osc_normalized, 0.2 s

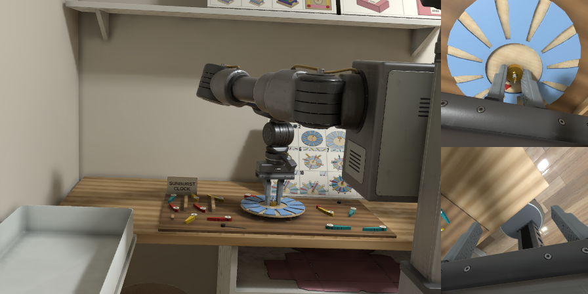R 403 -284 258, 0 0 -100, -50 -87 0, 110. L 513 260 46, 0 1 -100, -14 99 1, 23. Camera -963 526 488, 98 -7 -19, -6 -100 5

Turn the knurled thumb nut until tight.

[0.000, 0.000, 0.000, 0.000, 0.000, 0.000, -1.00, -0.001, 0.004, -0.001, 0.008, 0.000, -0.347, 0.72]
